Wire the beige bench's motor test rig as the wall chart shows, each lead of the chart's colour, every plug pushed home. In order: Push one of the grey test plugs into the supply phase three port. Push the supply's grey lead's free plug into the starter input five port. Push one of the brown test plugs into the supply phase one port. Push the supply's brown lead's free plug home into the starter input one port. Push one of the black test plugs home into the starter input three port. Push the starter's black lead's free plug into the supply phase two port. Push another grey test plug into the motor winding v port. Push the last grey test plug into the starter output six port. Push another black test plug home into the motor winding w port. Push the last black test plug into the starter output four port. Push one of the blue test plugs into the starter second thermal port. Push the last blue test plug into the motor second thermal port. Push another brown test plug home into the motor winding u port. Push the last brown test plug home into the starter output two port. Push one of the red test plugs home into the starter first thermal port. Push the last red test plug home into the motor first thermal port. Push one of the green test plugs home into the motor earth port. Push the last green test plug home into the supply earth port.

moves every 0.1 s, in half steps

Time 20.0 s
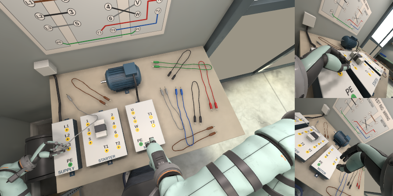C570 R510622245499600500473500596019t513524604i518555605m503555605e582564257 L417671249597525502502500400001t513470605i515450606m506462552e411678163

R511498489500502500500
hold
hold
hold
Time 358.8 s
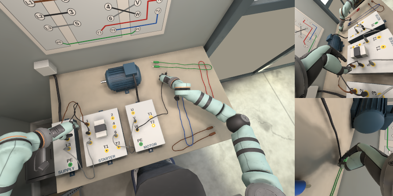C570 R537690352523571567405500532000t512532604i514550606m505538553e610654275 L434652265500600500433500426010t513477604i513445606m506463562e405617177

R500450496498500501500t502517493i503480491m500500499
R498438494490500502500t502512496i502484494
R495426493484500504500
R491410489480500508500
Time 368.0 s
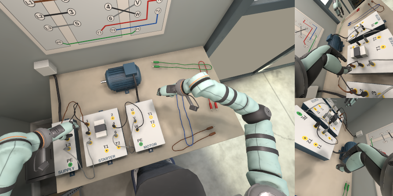C570 R530653308502597522400500507010t513523605i513555605m506536562e618634279 L434652264500600501433500426010t513477604i513445606m506463562e405617177

R593532531544492497500e581544454
R582552527542492498500
R569570521540492499500
R553582519539494499500
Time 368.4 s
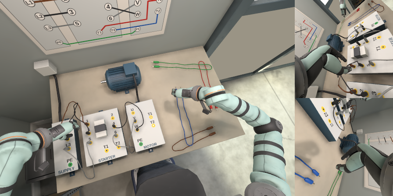C570 R547664316500585553400500500010t513523605i513555605m506536562e635645267 L434652264500600501433500426010t513477604i513445606m506463562e405617177

R540586518534494499500
R527576517528496499500
R516564517520498501500
R506552519511498500500
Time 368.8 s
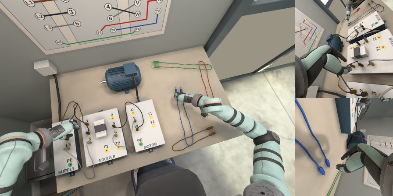C570 R554681321498572569400500497010t513523605i513555605m506536562e640658257 L434652264500600501433500426010t513477604i513445606m506463562e405617177

R502538516
R501520508
R501506502
hold
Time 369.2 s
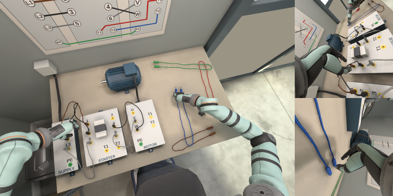C570 R554687323498571571400501496010t513523605i513555605m506536562e639660256 L434652265500600501433500426010t513477604i513445606m506463562e405617177

R501496497
hold
hold
R499508503
R499520507
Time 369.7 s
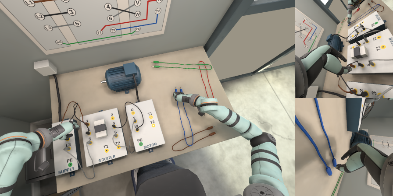C570 R554688324498571571400501496010t513523605i513555605m506536562e639661256 L434652264500600501433500426010t513477604i513445606m506463562e405617177

R499522509501502502500
R500518506
R502514504
R501510502
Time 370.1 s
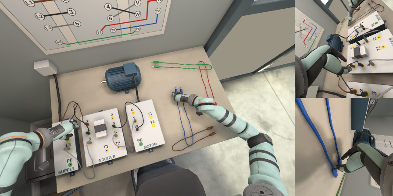C570 R553693326498571571400500497010t513523605i513555605m506536562e637663255 L434652265500600501433500426010t513477604i513445606m506463562e405617177

R501504502
hold
hold
Rt501503500i500498500
Rt500505500i500496500
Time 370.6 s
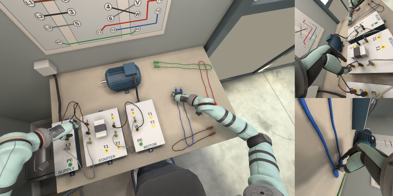C570 R553693326498571571400500497010t512523605i513555605m506536562e637663255 L434652264500600501433500426010t513477604i513445606m506463562e405617177

Rt501505500
Rt501506500i501495500
Rt501505500i501494500
Rt501505500i501494500
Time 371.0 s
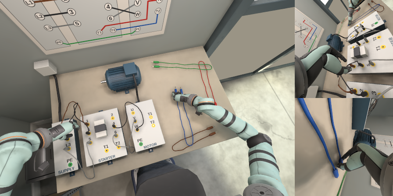C570 R553693326498571571400500497003t512529605i513553606m506536562e637663255 L434652264500600501433500426010t513477604i513445606m506463562e405617177

Rt501502500i501493500
Rt501511496i502488496m500500499
Rt502521491i504478490m500500498
Rt504529485i506471483m500500497
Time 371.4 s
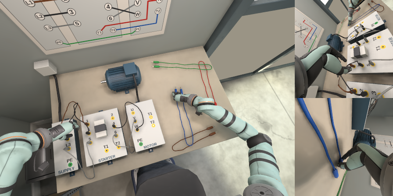C570 R553693326498570571400500497000t513531604i513551606m506536561e637663255 L434652264500600501433500426010t513477604i513445606m506463562e405617177

hold
Rt504528486i506470484m500500497
hold
Rm500500497
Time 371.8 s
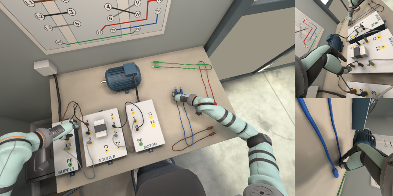C570 R553693326498570571400500497000t512532604i513551606m506537558e637663255 L434652264500600501433500426010t513477604i513445606m506463562e405617177

hold
hold
Rt504527486m500500498
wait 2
R502488499m500501498e496502502
R502474499
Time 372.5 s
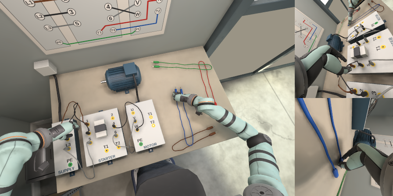C570 R553692326498571571400500497000t512532604i513551606m506537554e637663255 L434652264500600501433500426010t513477604i513445606m506463562e405617177

R501460497t503521491i505476489
R500452496497502499500t502513496i503483494m500501498
R494440492491508499500t502512496i503484494m500500499
R489428489483514501500
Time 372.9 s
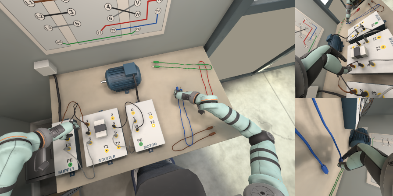C570 R553682325500573569400500500001t512531605i513550606m506538552e637659259 L434652264500600501433500426010t513477604i513445606m506463562e405617177

R481416484477520501500t502515495
R474408478473524502500
R463412468469526504500t502518493i502482493
R454420456466528507500t502516494i502484494
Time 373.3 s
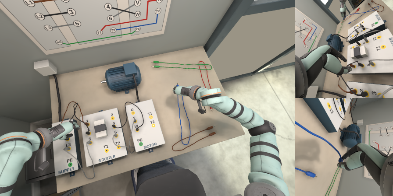C570 R547664320509585552401500517001t512530605i513550606m506538552e631648269 L434652265500600500433500426010t513477604i513445606m506463562e405617177

R445438445467528509500t503519492i504481492
R437456437467528509500t503522491i504478491
R435468436466530512500t504524489i505476488
R434476434466530516500t504526487i506473486
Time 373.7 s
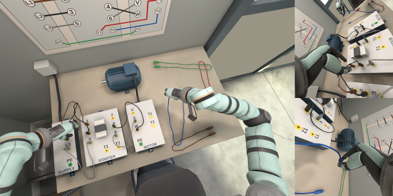C570 R533655306511596526408501538000t512531605i513550606m506538552e618638278 L434652264500600500433500426010t513477604i513445606m506463562e405617177

R434484434466530518500t504529485i506471484
R436488433469532519500e444494516
R438492433470532521500
R438496433469530524500
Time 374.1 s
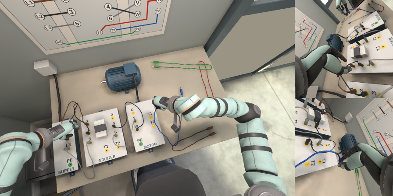C570 R518653291501600501419500559000t512531604i513549606m506538552e606635282 L434652264500600500433500426010t513477604i513445606m506463562e405617177

R436496433471530525500
R438498433474532526500
R437498431475530530500e448526495
R438500428475530530500e445534492
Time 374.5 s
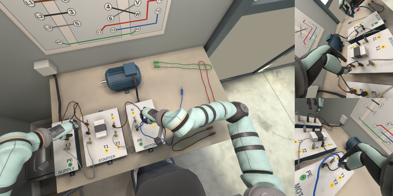C570 R503652275480596483435500576000t512531604i513549606m506538552e595637283 L434652264500600501433500426010t513477604i513445606m506463562e405617177

R438502428478530531500e442534489
R436502429482530531500e437534485
R436504427484528530500e430538477
R437508424484526530500e429544469
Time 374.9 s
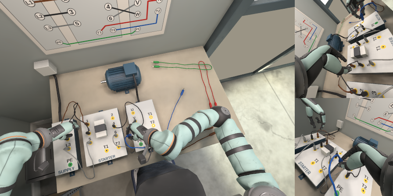C570 R487653259454586476454500589000t512531604i513549606m506538552e581644279 L434652265500600501433500426010t513477604i513445606m506463562e405617177

R442520431486526529500
R451534444489524526500
R473546472493518520500
R497554499495512515500
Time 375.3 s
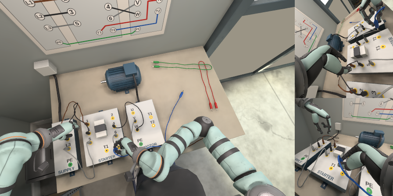C570 R476661248435573479470501595000t512531604i513549606m506538552e571656271 L434652264500600501433500426010t513477604i513445606m506463562e405617177

R509550511497506510500t505522490i505478490
R511540515t504515494i503485494e528514499
R507522508t502514495e515502505
hold
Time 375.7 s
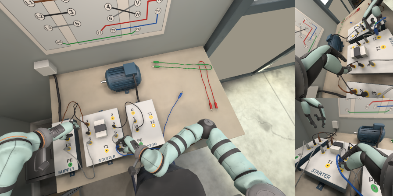C570 R477670251432570480472500596001t513530605i514550606m506538552e576661270 L434652265500600501433500426010t513477604i513445606m506463562e405617177

hold
hold
hold
hold
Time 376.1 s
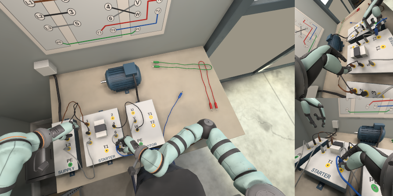C570 R477670251432570480472500596001t511530605i515549606m506538552e576661270 L434652264500600501433500426010t513477604i513445606m506463562e405617177

hold
hold
L501498519
L500498541
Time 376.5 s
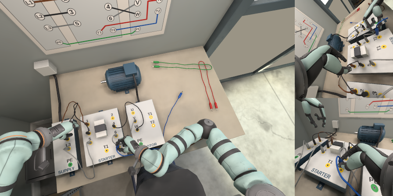C570 R477670250432570480472500596001t511530605i515549606m506538552e576661270 L434652266500600501433500426010t513477604i513445606m506463562e405619180

L500496558
L501496571500500500500
L502496579
L501496575
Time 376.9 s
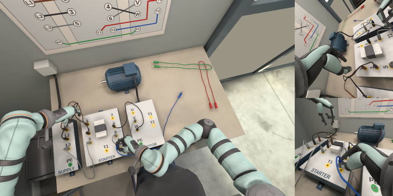C570 R477670251432570480472500596001t511530605i515549606m506538552e576661270 L433652282500600500433500426010t513477604i513445606m506463562e407625196

L503496544
L503496514
hold
hold
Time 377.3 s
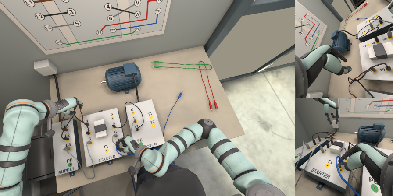C570 R477670251432570480472500596001t511530605i515549606m506538552e576661270 L433652288500600500433500426010t513477604i513445606m506463562e409626202

L501496497500500500500
hold
hold
hold
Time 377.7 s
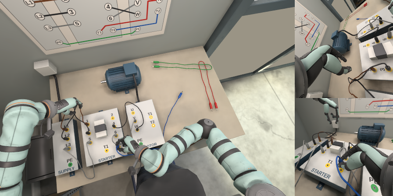C570 R477670251432570480472501596001t511530605i515549606m506538552e576661270 L433652288500600500433500426010t513477604i513445606m506463562e409626202

R502498499492500501500
R502498499483500501500
R503498501481502501500
R503498501483502501500
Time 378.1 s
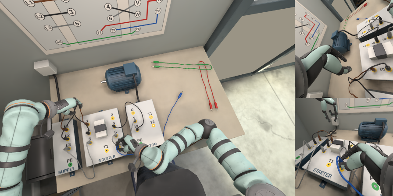C570 R477670251431568474473510596001t511530605i515549606m506538552e577662270 L433652288500600500433500426010t513477604i513445606m506463562e409626202

R502498499489500500500
hold
hold
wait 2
R502498499
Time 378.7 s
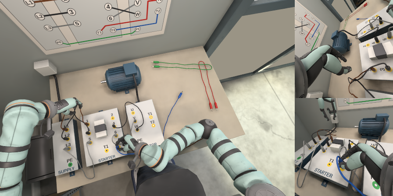C570 R477670251431566470473515595001t511530605i515549606m506538552e577662270 L433652288500600500433500426010t513477604i513445606m506463562e409626202

R499502498
R498504496
R503504497
R507502497
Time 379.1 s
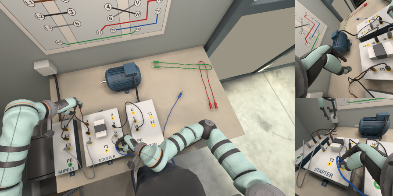C570 R476671250432567470473515595001t511530605i515549606m506538552e577663269 L433652288500600500433500426010t513477604i513445606m506463562e409626202

R509502496
R506504498
R502504499
hold
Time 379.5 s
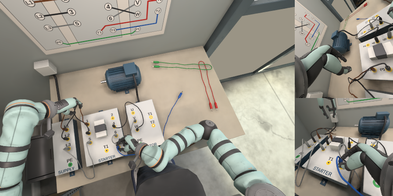C570 R477673250431566470473514595001t511530605i515549606m506538552e578664269 L433652288500600500433500426010t513477604i513445606m506463562e409626202

hold
hold
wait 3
R502500499
R502502499
